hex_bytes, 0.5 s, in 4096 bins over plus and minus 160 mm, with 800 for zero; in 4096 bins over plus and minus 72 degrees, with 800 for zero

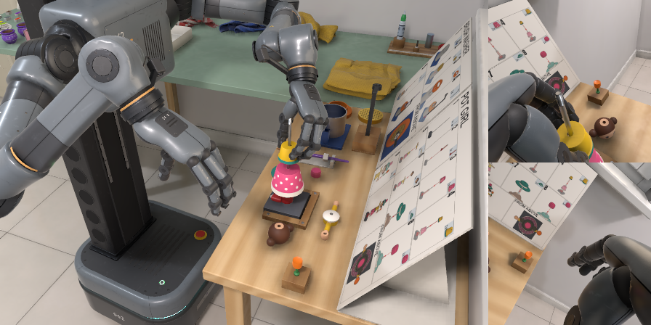R -92 441 532, 0 100 0, 89 0 -47, 96, tips 17 -13 122, 29 106 123, 6 107 125, -18 107 121. L 80 517 734, -35 90 -24, -53 1 85, 32, tips 17 -22 123, 26 -70 125, 6 -71 124, -13 -42 57. Base. Camera 680, -2 60 80, 100 3 0

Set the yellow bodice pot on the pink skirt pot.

800800800800800800000800800800800800800800800800800800800770808924800800800CDF7F28B482880B7AE8128007A08187FE7F07F7800800800
